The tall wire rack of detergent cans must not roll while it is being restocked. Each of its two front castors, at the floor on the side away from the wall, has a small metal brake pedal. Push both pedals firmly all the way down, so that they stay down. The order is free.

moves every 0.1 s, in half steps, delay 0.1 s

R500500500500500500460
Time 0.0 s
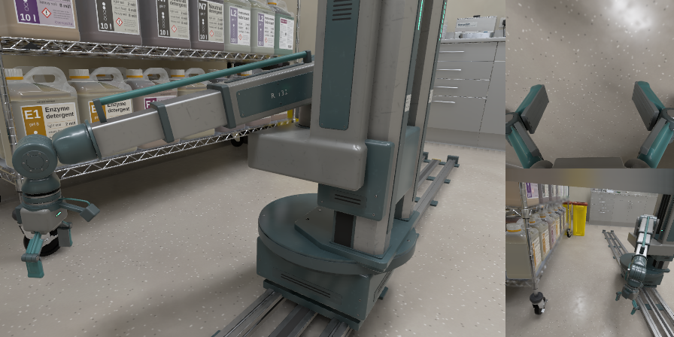C517 R400600403494600506500506400096e425538411

R495502509501510502460
R488504526500526504460
R480506541499540507460
R475508550499548507460
R474508552499552507460
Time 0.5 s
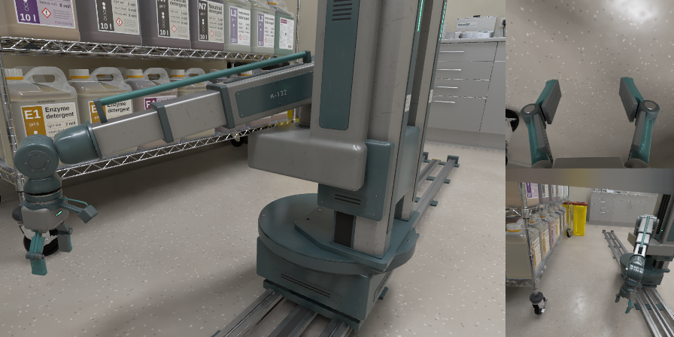C517 R398600407493600506487505401063e424538414

R474510552499552507460
R474510552497552508460
R472510553498552510500
R474508552498552510500
R474508552498552510500
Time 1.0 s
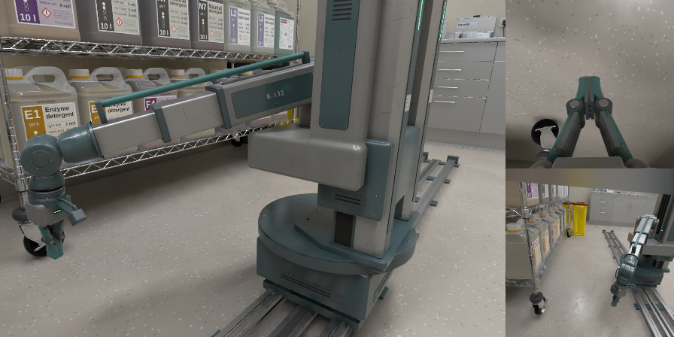C517 R393602417490599508453502412000e421540422

R474508552497552508500
R473510551497552508500
R472510553498552510500
R472508553496552511500
R474508552496552511500
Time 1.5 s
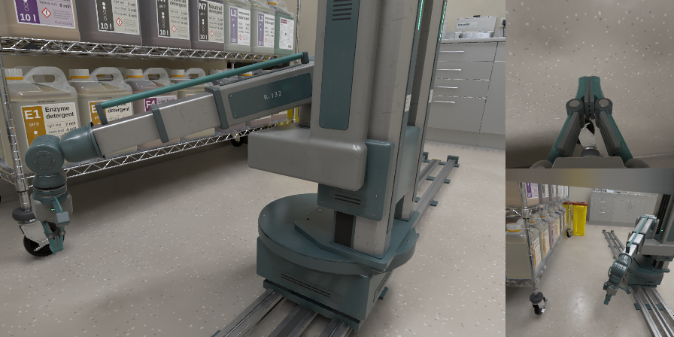C517 R388604427487599510425497434000e418542429

R474508552496552511500
R473510551496552511500
R474510552494552512500
R472510553494552512500
R474508552494552512500
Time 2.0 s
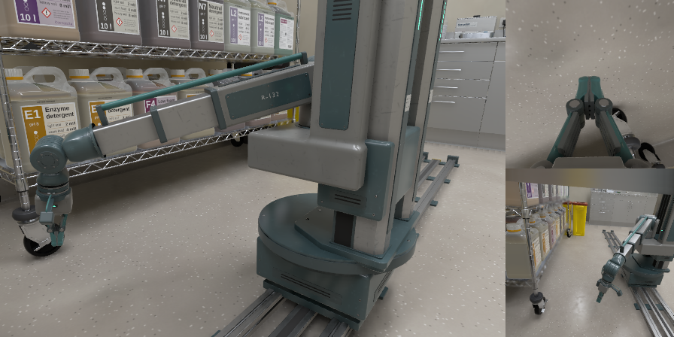C517 R383605437484598512408490461000e415544437

R474508552494552512500
R474508552494552512500
R474510552494552512500
R474510552493552512500
R474510552493550512500
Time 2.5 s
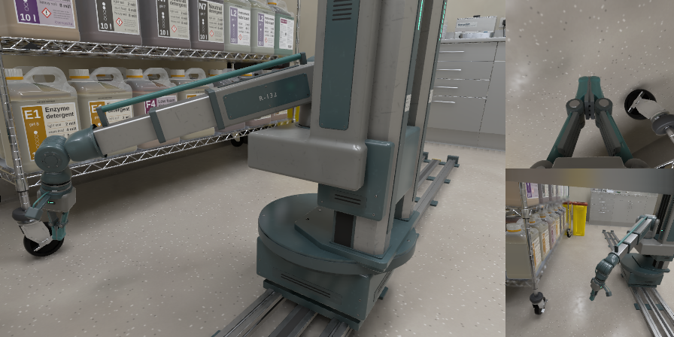C517 R378607447482597514402482496000e412545445

R474508552493550512500
R472508553493550512500
R472508551493552512500
R472508553491552513500
R474508552491552513500
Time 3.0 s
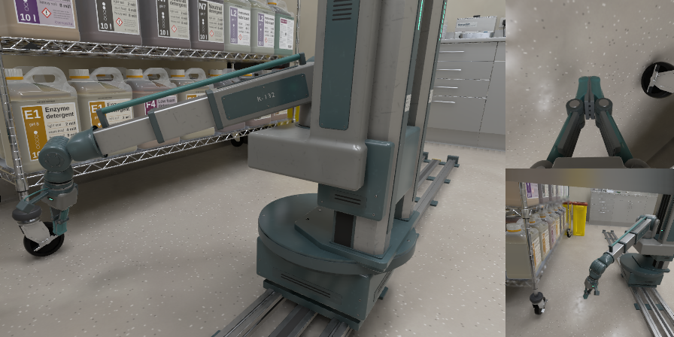C517 R372609458478596516410474534000e408548453

R474510552491550513500
R474510552491550513500
R474510552491550513500
R474508552491550513500
R474508552492550515500
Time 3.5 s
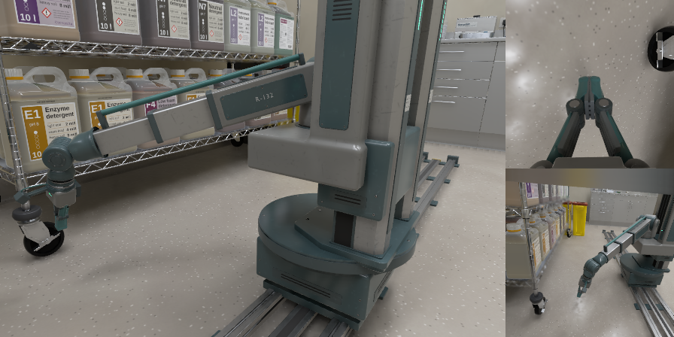C517 R367611469476595518429470564000e405550461

R474508552490550516500
R474510552490550516500
R474510552489550514500
R473510551489550514500
R473510551487550515500
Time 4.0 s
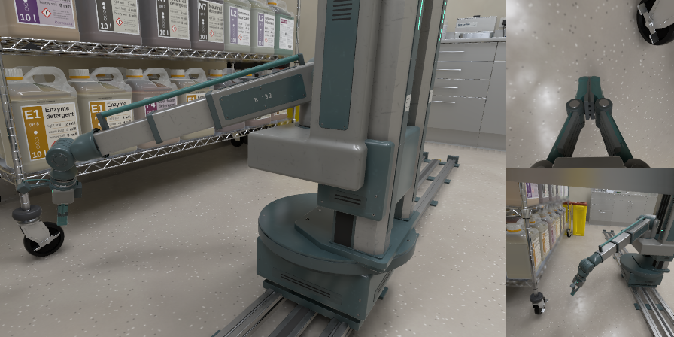C517 R362613479473594520458470586000e402552468

R472508553487550515500
R472508553488550517500
R472508553488548517500
R474510552488548517500
R474510552487548515500
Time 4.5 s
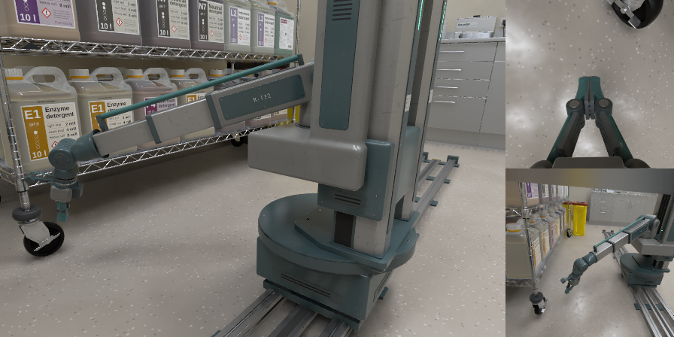C517 R356615489470593522492475596000e398554476

R474508552485550516500
R474508552485550516500
R474508552486548518500
R474508552486548518500
R474508552486548518500
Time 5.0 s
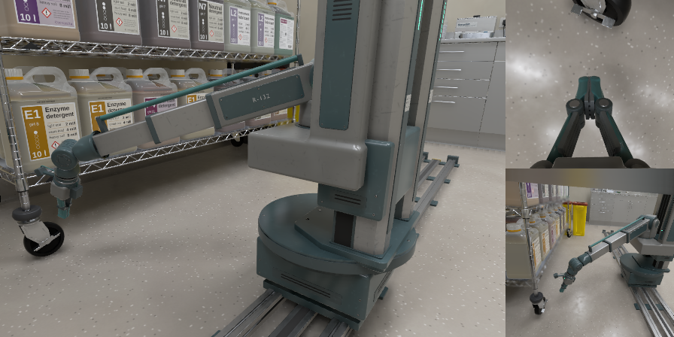C517 R352616498468592523524484596000e394557484

R474510552484548517500
R473510551485548519500
R479508544487538515500
R486504527
R493502512497512504500
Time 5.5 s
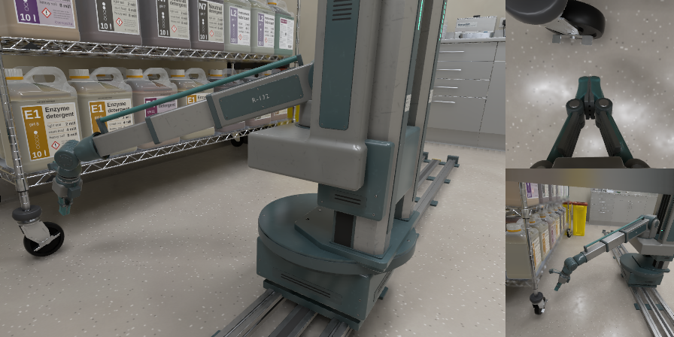C517 R346618509464590525556499583000e391559492

hold
hold
R500500500500500500500
hold
R490510507
R473526518500498500500
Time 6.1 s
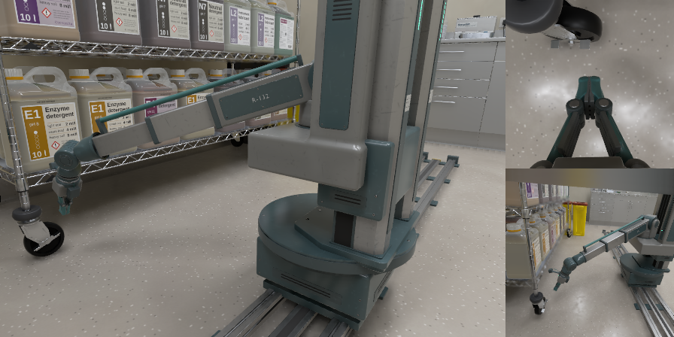C517 R346618510464590526558500581000e390559493

R454546529500496500500
R440562538500494500500
R439574539
R447582532
R462582523
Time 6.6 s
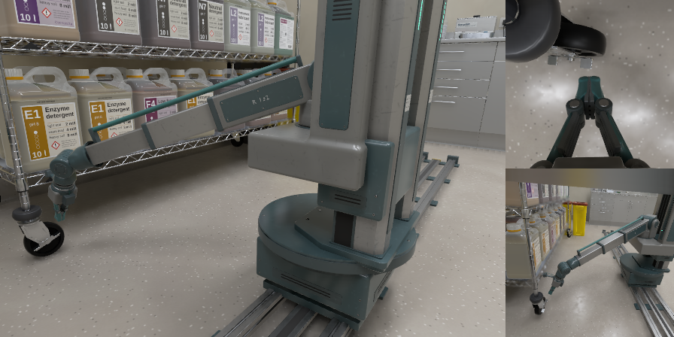C517 R337628516464590525556500583000e382567498

R480576514
R493564508
R500554504
R504548505
R504544505
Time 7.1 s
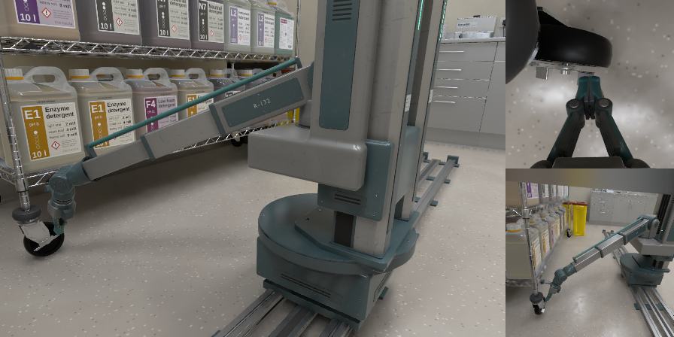C517 R333641518464590525556500583000e377580501

R505556506
R503564507
R500562504
R499558503
R496550502
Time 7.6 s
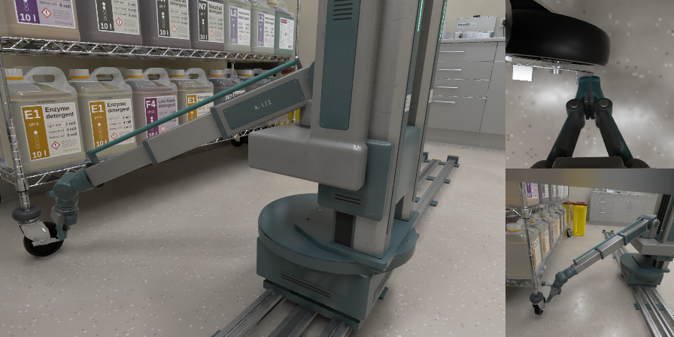C517 R334647519463590525556500583000e378586502

hold
hold
R498524501
R500490500
R506450495
R522410481
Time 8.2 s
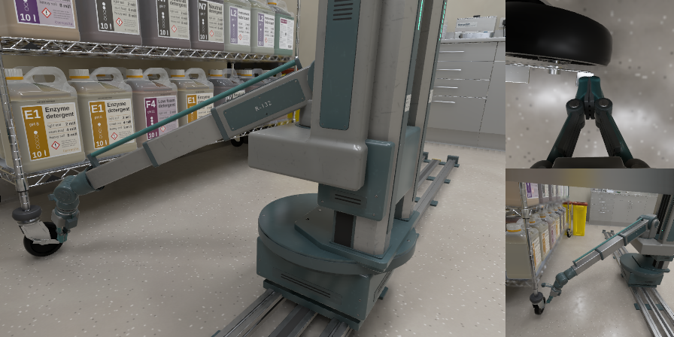C517 R334649519463589525556500583000e378588502

R541378465
R565378451
R577384443
R579398442
R570412448
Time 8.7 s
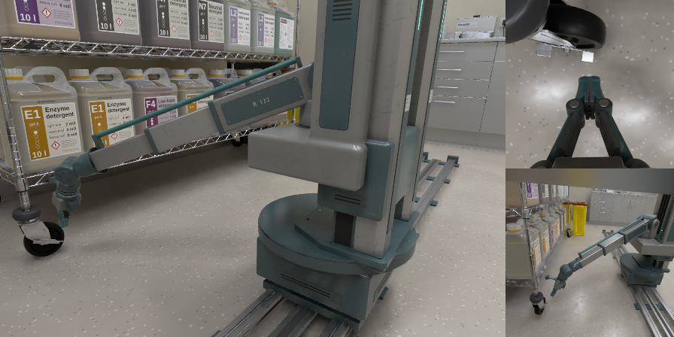C517 R341632514464590525556500583000e386570496

R550442465
hold
hold
hold
hold
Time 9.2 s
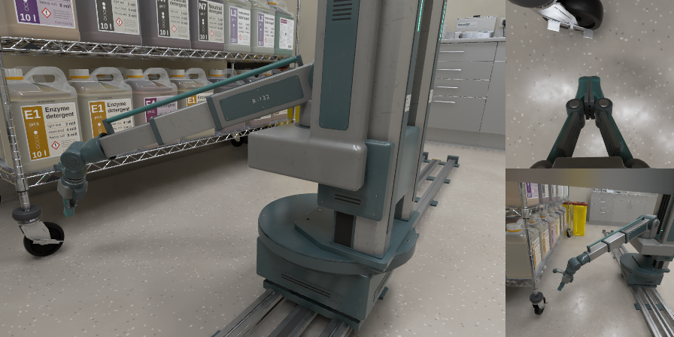C517 R352618506464590525556500583000e396559490

hold
B500497500
B500493500
B500488500
B500482500
B500477500
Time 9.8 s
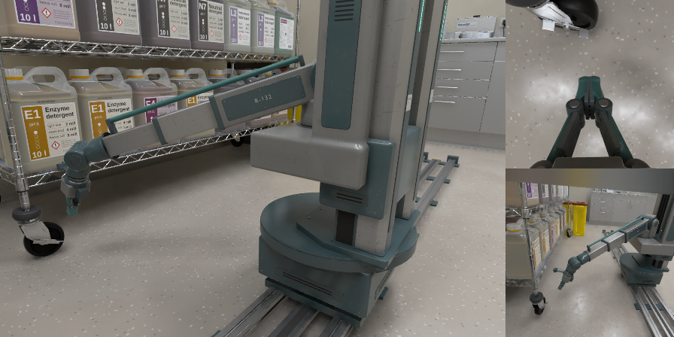C517 R353618508464590525556500583000e398559492

B500472500
B500467500
B500462500
B500458500
B500454500
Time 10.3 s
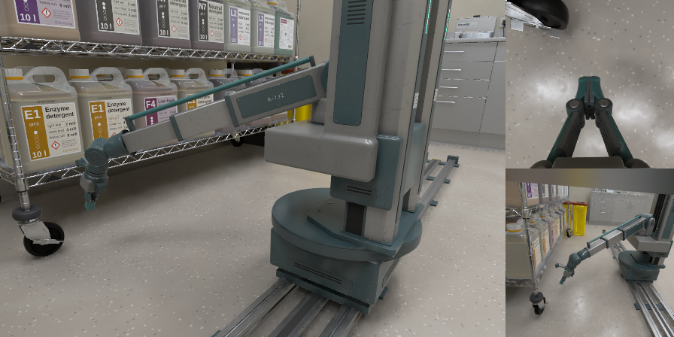C517 R362618520464590525556500583000e407559505

B500449500
B500445500
B500442500
B500438499
B500435499
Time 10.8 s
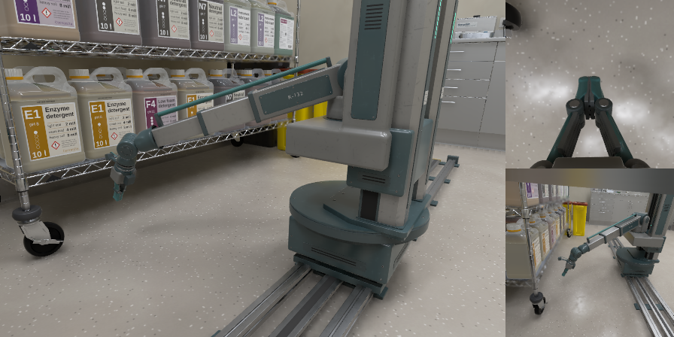C517 R380618544464590525556500583000e423559526

B500432500
B500430500
B500428500
B501426500
B501424500
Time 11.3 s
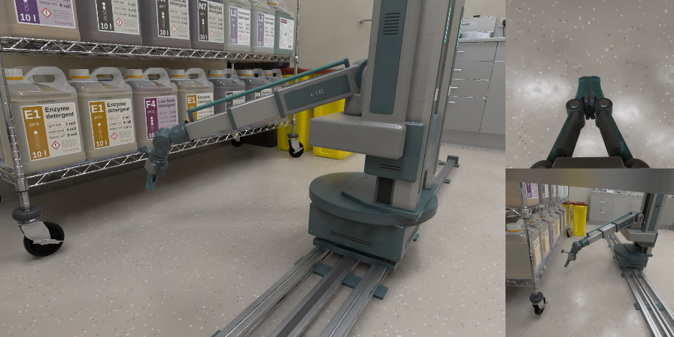C517 R402618574464590525556500583000e444559555

B500423500
B500422500
B500422500
B500422499
B500422499
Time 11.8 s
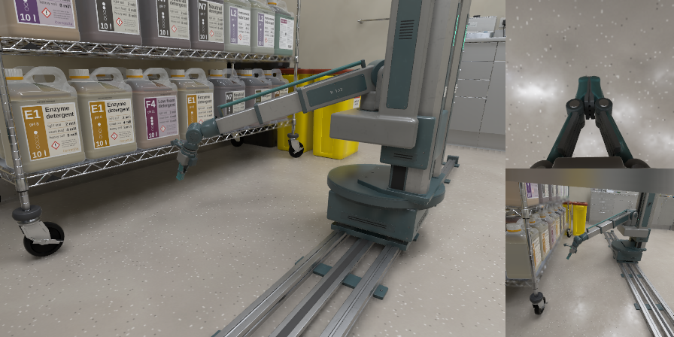C517 R426618606464590525556500583000e468559588

B500422500
B501423500
B501425500
B500427500
B500429500
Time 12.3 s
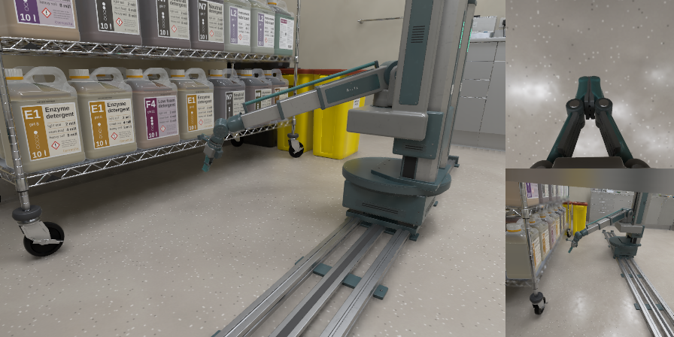C517 R447618636464590525556500583000e491559620

B500431500
B500434500
B500437500
B500440500
B501443500
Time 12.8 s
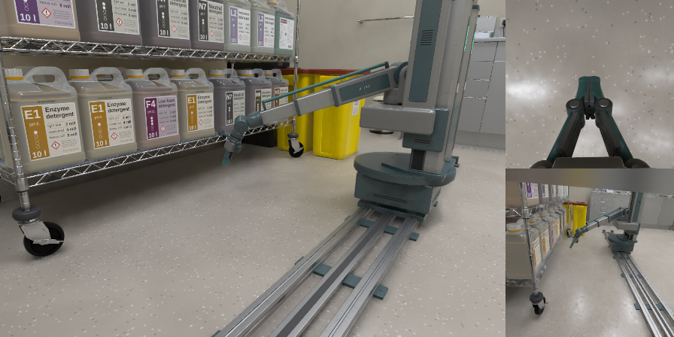C517 R470618667464590525556500583000e513559649

B501447500
B500452499
B500456499
B500460500
B500465500
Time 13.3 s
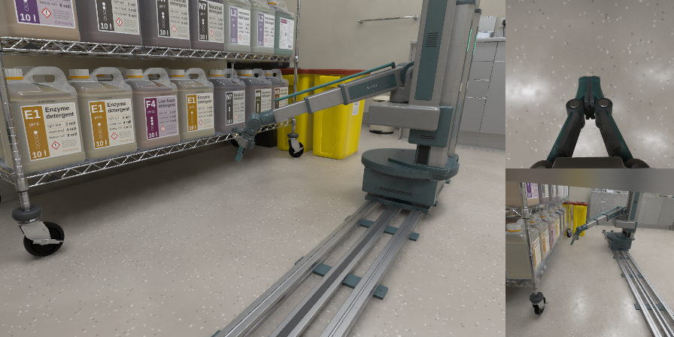C517 R486618688464590525556500583000e529559671

B500470500
B500475500
B500479500
B500485500
B500490500
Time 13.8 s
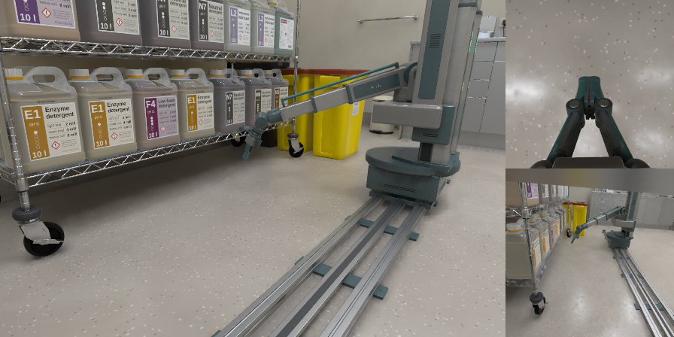C517 R493618699464590525556500583000e538559683

hold
hold
hold
R520500528500502500500
R540500556500504500500
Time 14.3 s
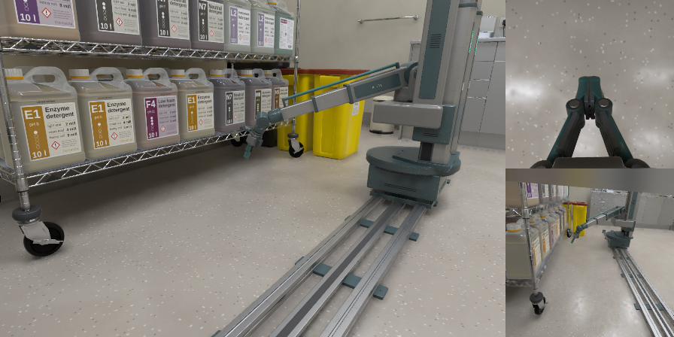C517 R495618701464590525556500583000e539559685

R564500587500508500500
R576500603500510500500
R583500613500510500500
R586500618499510498500
R587500620499510498500
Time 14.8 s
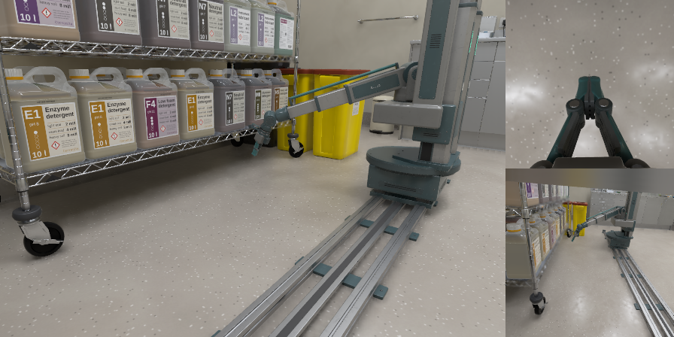C517 R508618718465590526560500580000e549559697

R587500620499510498500
R587500620500510500500
R587500620500510500500
R587500620500510500500
R586500618500512500500
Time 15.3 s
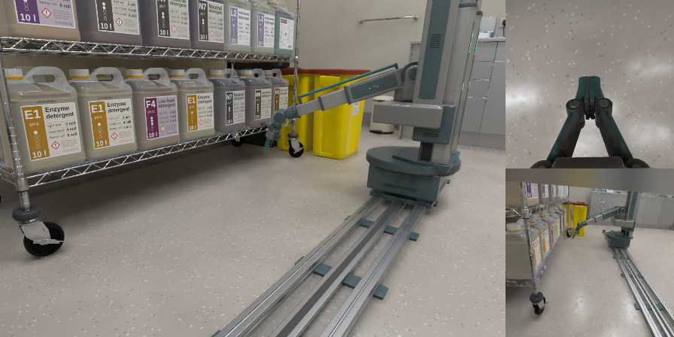C517 R524618742467590528565500576000e564558716

R586500618502512499500
R587500620502512499500
R587500620502510499500
R587500620500510500500
R587500620500510500500
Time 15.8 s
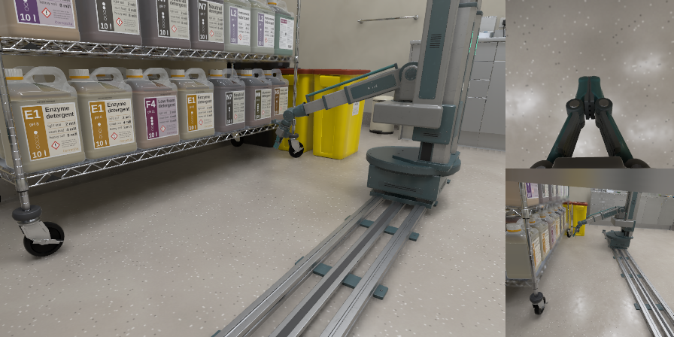C517 R541618765469590530571500571000e578558735

R588500617500510500500
R588500617502512499500
R588500617502512499500
R587502620502512499500
R587502620502510499500
